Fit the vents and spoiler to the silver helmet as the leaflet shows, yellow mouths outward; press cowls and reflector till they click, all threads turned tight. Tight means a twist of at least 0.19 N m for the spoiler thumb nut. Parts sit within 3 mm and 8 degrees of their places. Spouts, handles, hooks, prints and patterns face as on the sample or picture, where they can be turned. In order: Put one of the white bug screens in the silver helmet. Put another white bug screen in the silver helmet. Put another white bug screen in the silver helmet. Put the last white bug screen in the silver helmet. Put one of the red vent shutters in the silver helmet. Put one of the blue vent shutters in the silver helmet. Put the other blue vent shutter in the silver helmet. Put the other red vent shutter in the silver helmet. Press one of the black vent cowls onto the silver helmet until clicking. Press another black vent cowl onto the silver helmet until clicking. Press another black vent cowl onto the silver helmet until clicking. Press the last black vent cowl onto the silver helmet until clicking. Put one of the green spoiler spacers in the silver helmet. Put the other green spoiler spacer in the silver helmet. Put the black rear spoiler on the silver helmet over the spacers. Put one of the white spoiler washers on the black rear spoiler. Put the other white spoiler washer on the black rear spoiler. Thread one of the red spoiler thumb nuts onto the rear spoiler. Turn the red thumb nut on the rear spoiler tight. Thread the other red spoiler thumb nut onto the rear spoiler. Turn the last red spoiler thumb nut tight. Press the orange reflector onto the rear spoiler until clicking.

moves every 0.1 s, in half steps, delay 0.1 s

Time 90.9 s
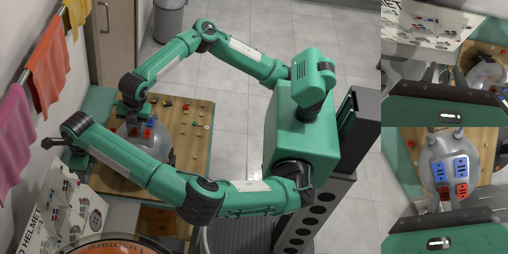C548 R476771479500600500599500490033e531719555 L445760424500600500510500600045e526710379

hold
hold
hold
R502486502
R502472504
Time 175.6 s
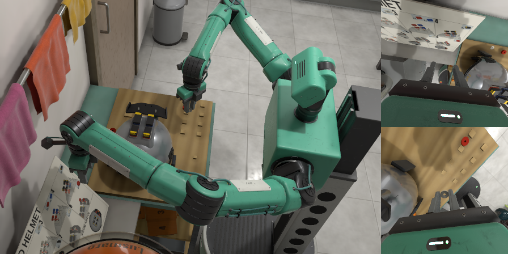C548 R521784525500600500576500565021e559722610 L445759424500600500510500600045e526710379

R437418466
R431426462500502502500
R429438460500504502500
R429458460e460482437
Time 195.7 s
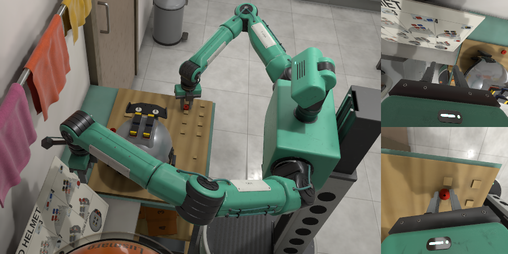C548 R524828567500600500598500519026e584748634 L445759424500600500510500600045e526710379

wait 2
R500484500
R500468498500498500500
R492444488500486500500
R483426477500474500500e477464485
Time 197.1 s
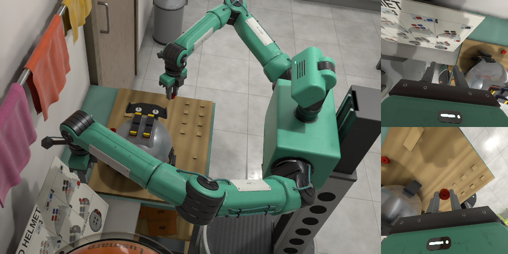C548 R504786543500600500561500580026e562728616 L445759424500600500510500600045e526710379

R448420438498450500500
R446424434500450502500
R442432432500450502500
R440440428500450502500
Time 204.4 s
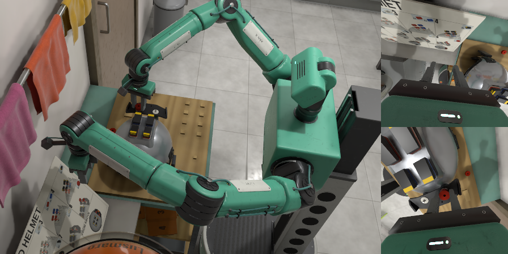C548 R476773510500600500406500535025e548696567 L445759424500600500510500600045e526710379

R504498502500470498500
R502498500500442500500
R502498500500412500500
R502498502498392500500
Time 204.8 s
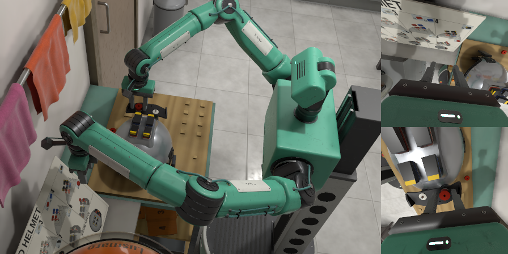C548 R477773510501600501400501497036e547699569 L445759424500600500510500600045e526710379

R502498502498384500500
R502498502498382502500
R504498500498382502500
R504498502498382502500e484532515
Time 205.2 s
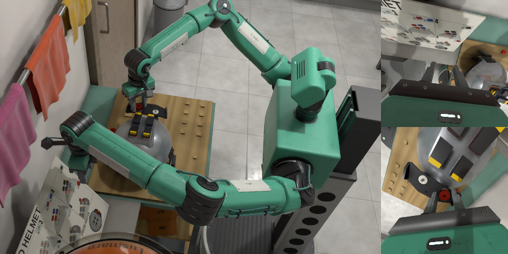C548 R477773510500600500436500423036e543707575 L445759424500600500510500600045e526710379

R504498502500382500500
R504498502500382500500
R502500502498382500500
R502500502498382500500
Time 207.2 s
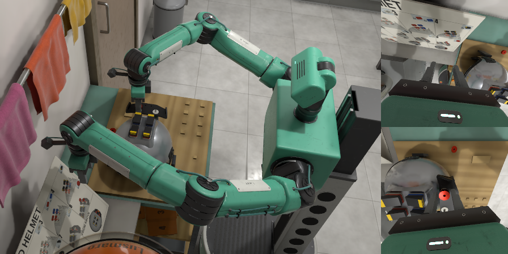C548 R476773510500600500486500599027e535730582 L445759424500600500510500600045e526709379

hold
hold
R502498500500500500492
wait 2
R502500502500528500500
R502500502500560500500
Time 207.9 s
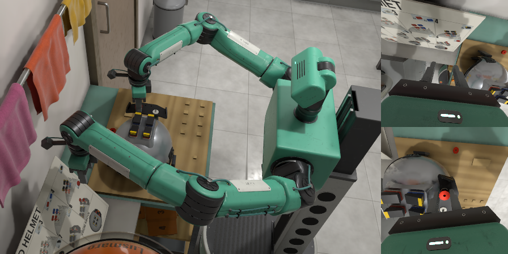C548 R476773510500600500487500599027e535730582 L445759424500600500510500600045e526710379

R504500502500590500500
R504500502500608500500e504484496
R504500500500616500500
R504500500502616500500
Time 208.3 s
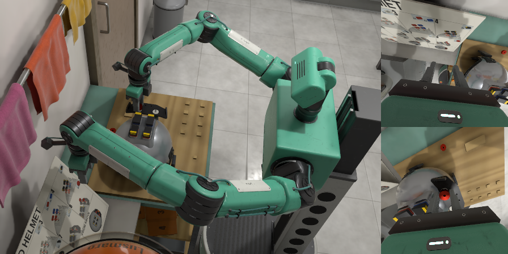C548 R476773511500600500552501585027e537727583 L445760424500600500510500600045e526710379

R504500500502616498500
R504500500502618498500e504480492
R504500500502618498500
R504500500502618498500
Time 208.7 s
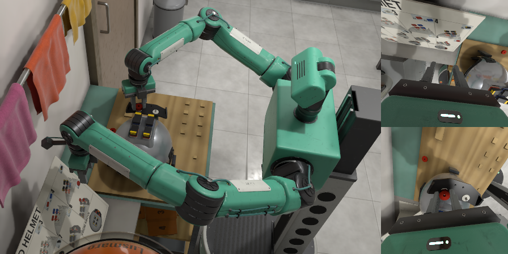C548 R476773511499600500599501517027e538722582 L445759424500600500510500600045e526709379

R504500500500618498500e504478488
R504500500500618498500
R504500500500618498500
R504500500500618498500
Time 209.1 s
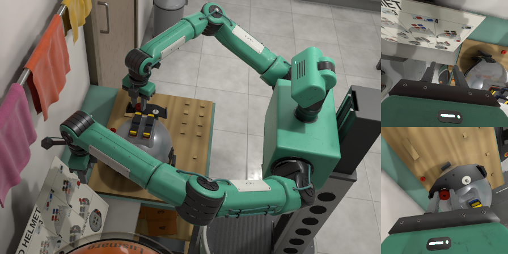C548 R477773511499600500578501437027e540717580 L445759424500600500510500600045e526709379

R502500500500618498500e505476484
R502500498500618498500
R502500498500618498500
R502500500500618498500
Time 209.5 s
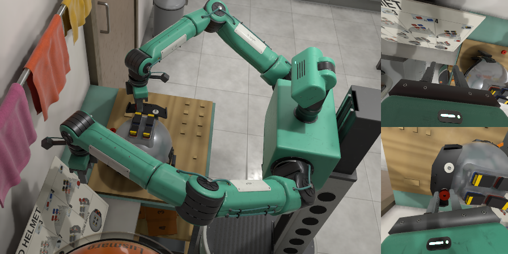C548 R477773511500600500504500400027e542711578 L445759424500600500510500600045e526710379

R502500500500618498500
R502500500502618500500e507472476
R502500500502618500500
R502500500502618498500
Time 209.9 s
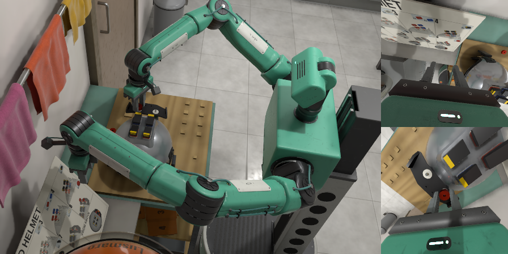C548 R477773510500600500427500432027e544705574 L445759424500600500510500600045e526710379

R502500500502618498500e509470470
R502500500502614498500
R502500500502598498500
R502500500500574498500
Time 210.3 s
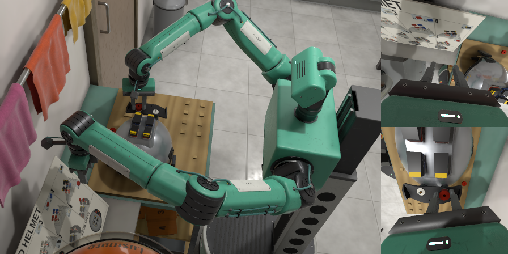C548 R476773510499600500400499508027e547699569 L445759424500600500510500600045e526710379

R502500500500540498500
R502500500500514498500
hold
hold
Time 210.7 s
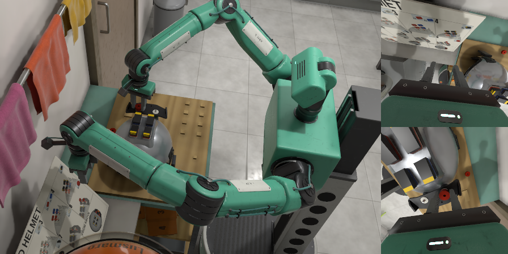C548 R476773510500600500406500533027e548697568 L445759424500600500510500600045e526710379

R502500500500500498510
R504498500500500498509
hold
hold
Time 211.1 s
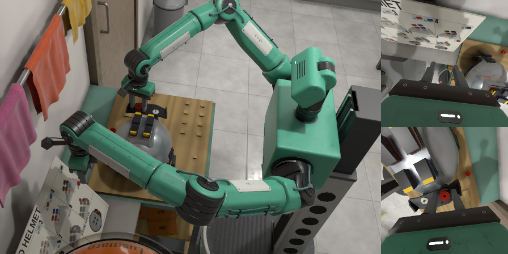C548 R476773510500600500406500533036e547697568 L445760424500600500510500600045e526710379

R502498504498484500500
R502498502498456500500
R502498502500426500500
R502498502500400502500
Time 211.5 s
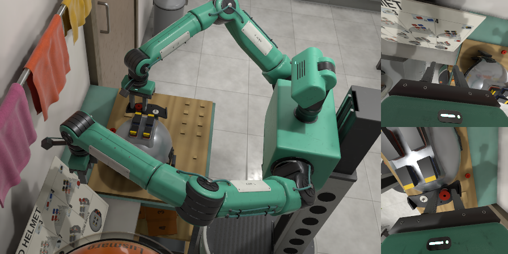C548 R477773510501600500401501513036e546700570 L445759424500600500510500600045e526709379

R504498502498386502500
R504500502498382500500e485534519
R504500502500382500500
R504498500498382502500
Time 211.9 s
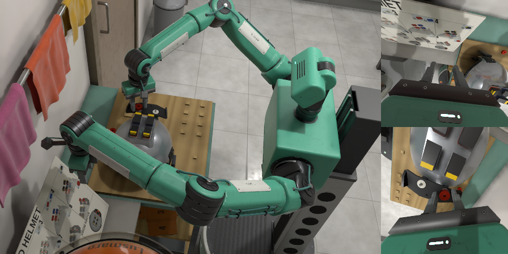C548 R477773510501600500423501437036e544706575 L445759424500600500510500600045e526710379

R504498502498382500500
R502498504498382500500
R502500502500380502500e486530510
R502500502500380502500
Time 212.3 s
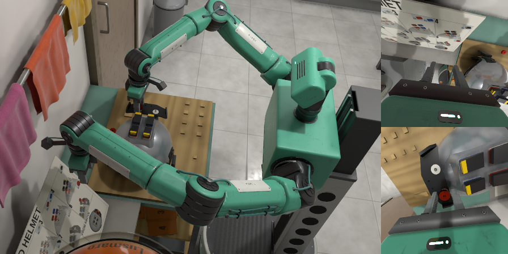C548 R477773510500600500497500400036e541713579 L445759424500600500510500600045e526710379

R504498502498382500500
R502498502498382500500
R502498502498382500500e490526504
R502498502500380500500
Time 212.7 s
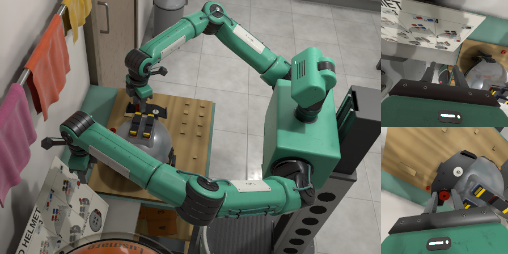C548 R477773511500600500574500433036e539719581 L445759424500600500510500600045e526710379

R502498502500380502500
R502500502498380502500
R500500502498382500500e490524502
R500498502500382500500
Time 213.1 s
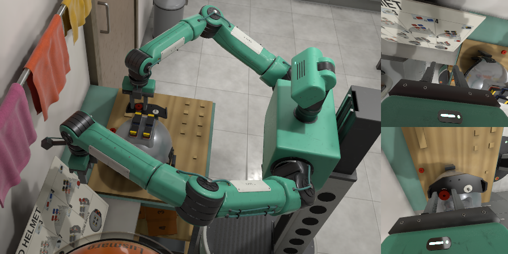C548 R477773511500600500599500513036e538724582 L445759424500600500510500600045e526709379

R502498500500382500500
R502500500498380500500
R502498500498380500500
R502498500500380500500e494516496
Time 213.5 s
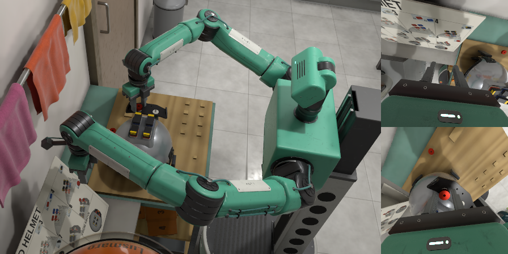C548 R476773511500600499555500584036e536729583 L445759424500600500510500600045e526709379

R502498500500392502500
R502498500500414502500
R502498502500444500484
R502498502500474500500
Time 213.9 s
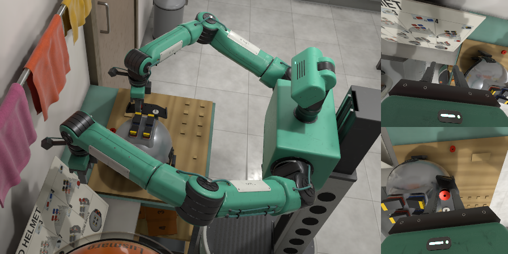C548 R476773510500600500487500599036e535731583 L445759424500600500510500600045e526709379

hold
hold
R502498500500500500493
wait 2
R502500502500530500500
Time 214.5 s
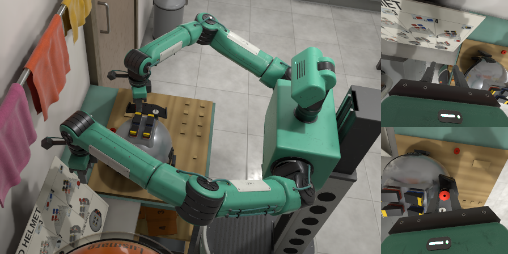C548 R476773510500600500481500598026e535731583 L445759424500600500510500600045e526709379

R504500502500562500500
R504500502500590500500
R504500502500606500500e504482496
R504500502500616500500
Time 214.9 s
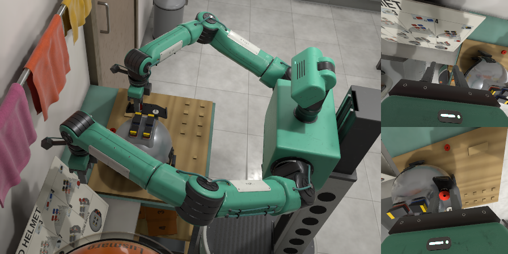C548 R476773511500600500539500592026e536729583 L445760424500600500510500600045e526710379

R504500500500620500500
R504500500502620498500
R504500500502618498500e504480490
R504500500500618500500
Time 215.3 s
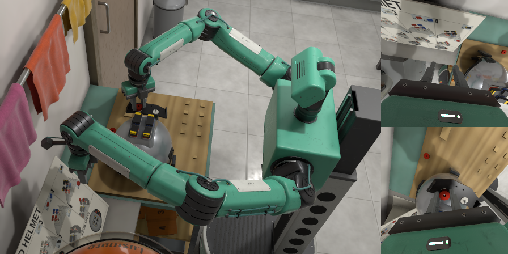C548 R476773511500600500595500531026e537724582 L445759424500600500510500600045e526710379

R504500500502620500500
R504500500502620498500
R504500500500618498500e506476488
R502500500500618500500
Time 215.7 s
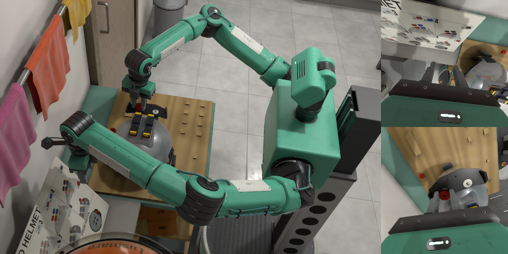C548 R477773511500600500585500448026e539719581 L445759424500600500510500600045e526710379

R502500500502620500500
R502500500502620498500
R502500500500618500500
R502500500500618500500e508474486
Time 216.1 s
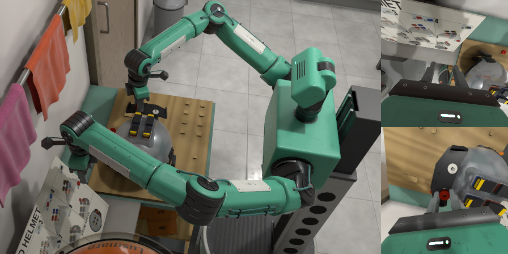C548 R477773511500600500516500401026e541714579 L445759424500600500510500600045e526710379

R502500500500620500500
R502500500502620500500
R502500500502618498500
R502500500502618498500e507470474
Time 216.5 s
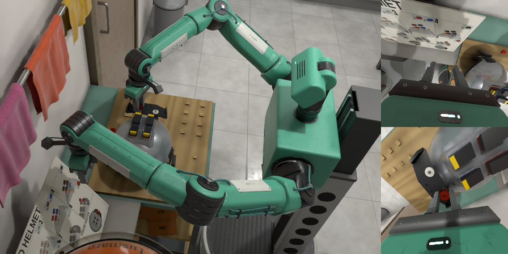C548 R477773510500600500435500424025e543708576 L445759424500600500510500600045e526710379

R502500500502618498500
R502500500502618498500
R502500500502616498500
R502500500502598498500
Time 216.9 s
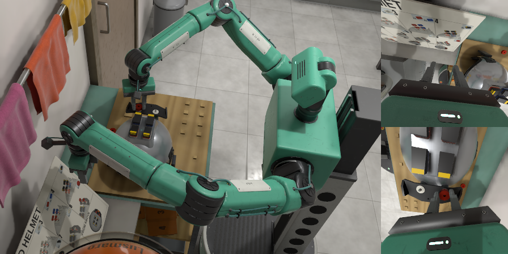C548 R476773510500600499400500498025e546701571 L445759424500600500510500600045e526710379

R502500502502574498500
R502500502502542498500
hold
hold
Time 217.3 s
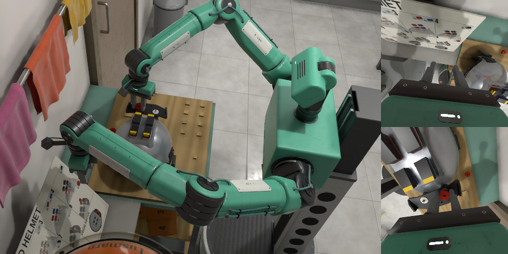C548 R476773510500600500405500533025e547698569 L445759424500600500510500600045e526710379

hold
R502500500500498498511
hold
R502498502500500500500
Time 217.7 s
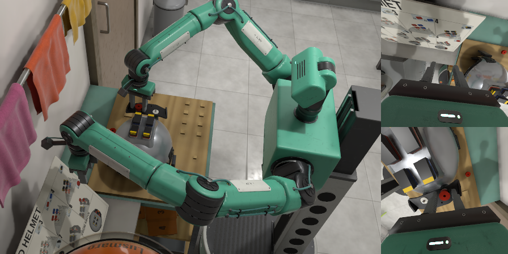C548 R476774510501600500405501532036e547699569 L445759424500600500510500600045e526709379

hold
R504496502500484500500
R504498502500456500500
R502498502500426500500
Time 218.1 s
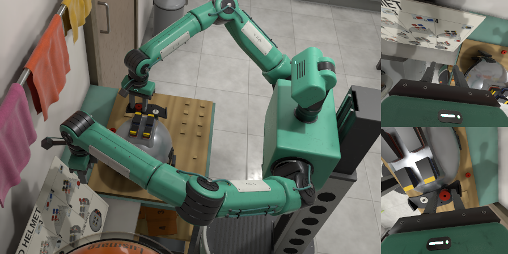C548 R476773510500600500402500519036e546700570 L445759424500600500510500600045e526709379

R502498502498400500500e485530517
R504500502498386502500
R504498502498380502500
R504498502500380502500
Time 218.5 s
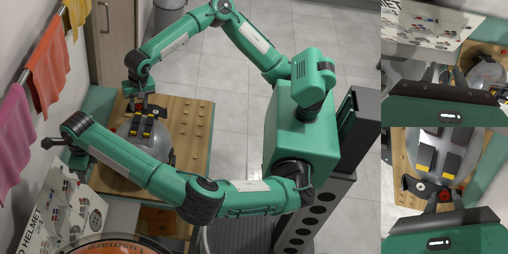C548 R477773510500600500417500444036e544706575 L445759424500600500510500600045e526710379

R502498500500380502500
R502500502500380500500e486532512
R504500502498380500500
R504498502498380500500
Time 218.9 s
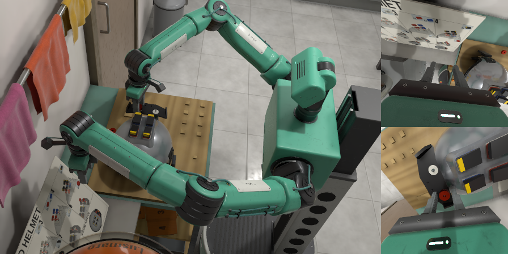C548 R477773510500600500489500401036e541712578 L445759424500600500510500600045e526709379

R504498502498380500500
R502498502498380502500e488530508
R502498502498380502500
R502498502500380502500
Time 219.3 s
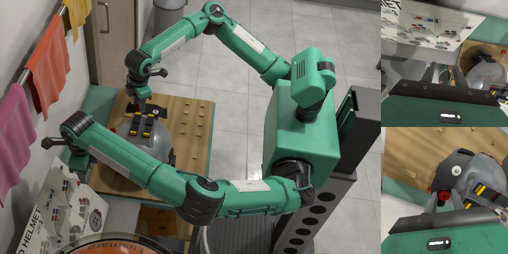C548 R477773511500600500568500427036e540718581 L445760424500600500510500600045e526710379

R502500502500380500500
R500500502500380500500e490524500
R500498502498380500500
R502496502498380500500
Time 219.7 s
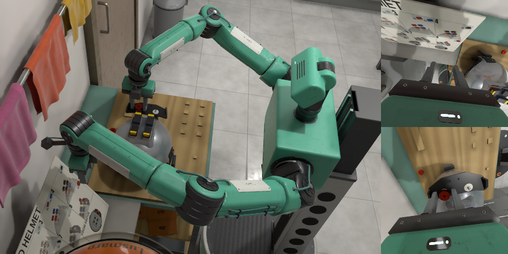C548 R476773511500600500600500505036e538723582 L445760424500600500510500600045e526710379

R502498502500380500500
R500500500500380502500e490522498
R502500500498380500500
R502500500498380500500
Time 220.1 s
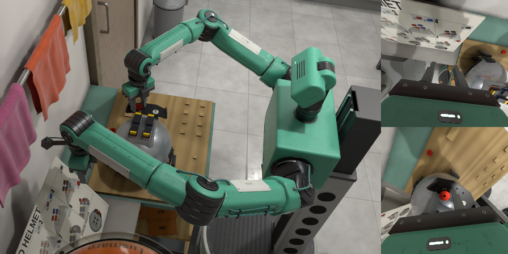C548 R476773511500600500560500580036e536728583 L445759424500600500510500600045e526709379

R502498500498380500500
R502498500500390502500e494514496
R502498500500412502500
R502498500500442500484
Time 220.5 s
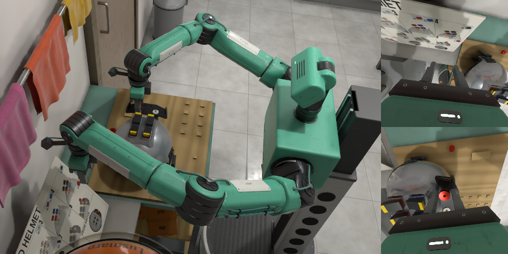C548 R476773510500600500488500599036e535731583 L445760424500600500510500600045e526710379

R502498502500474500500
R502498502500494500500
hold
hold
R502498502500500500492
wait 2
R504500502500530500500
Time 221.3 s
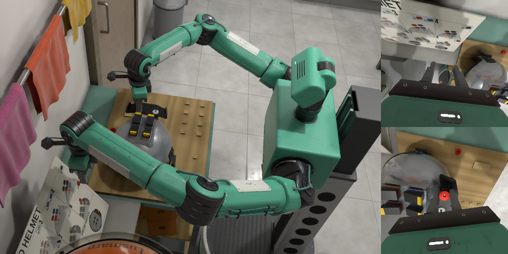C548 R476773510500600500476500597026e535732583 L445759424500600500510500600045e526710379

R504500502500562500500
R504500502502590500500
R504500502502608500500e504484496
R504500502502618500500
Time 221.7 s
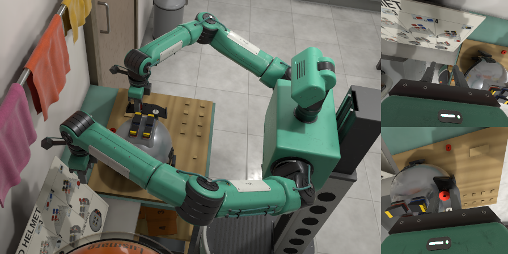C548 R476773511500600500535501594026e536729583 L445759424500600500510500600045e526710379

R504500502502620498500
R504500500502620498500e504480492
R504500500502620498500
R504500500502620498500
